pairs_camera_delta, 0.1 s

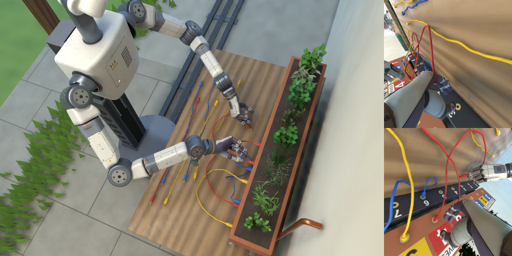R 219 123 1305, 88 46 -14, 38 -49 79, 26, tips 15 26 124, 24 67 125, 6 68 125, -10 40 66, -21 39 60. L 289 -62 1512, 92 30 26, 31 -95 -1, 26, tips 15 -26 124, 23 -67 125, 6 -67 125, -10 -40 66, -21 -39 60. Base. Camera 1422, -10 -42 -90

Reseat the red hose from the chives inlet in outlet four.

R: position x=+0 y=+0 z=+0 grip=-1 thumb thumb_x=+0 thumb_y=-1 thumb_z=+0 index index_x=-1 index_y=+1 index_z=+0 middle middle_x=+0 middle_y=+0 middle_z=+0 ring ring_x=+0 ring_y=+0 ring_z=+0 little little_x=+0 little_y=+0 little_z=+0 | L: grip=+7 thumb thumb_x=+33 thumb_y=-19 thumb_z=-6 index index_x=+3 index_y=-33 index_z=-3 middle middle_x=+0 middle_y=-22 middle_z=+4 ring ring_x=+0 ring_y=-2 ring_z=+15 little little_x=+0 little_y=+0 little_z=+5 | base forward=+0 left=+0 turn_left=+0.0
